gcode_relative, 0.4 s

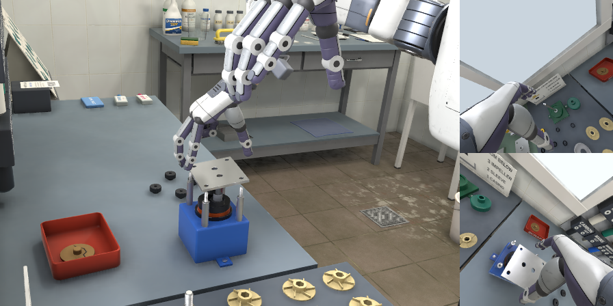R 506 -207 169, -11 0 -99, 99 -8 -11, 96, tips 15 -12 123, 24 101 126, 6 106 125, -10 40 66, -21 39 60. L 572 116 391, 0 0 -100, -100 0 0, 96, tips 15 12 123, 21 -106 124, 4 -106 125, -13 -107 122, -28 -104 102. Base. Camera 819 528 505, -39 -84 -38, -92 39 6

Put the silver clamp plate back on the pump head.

T1 G91 G1 X-1.0 Y3.2 Z-10.1
T1 M100 (thumb) 0.0 2.6 1.3
T1 M100 (index) -0.4 -2.0 1.1
T1 M100 (middle) -0.1 -3.2 0.0
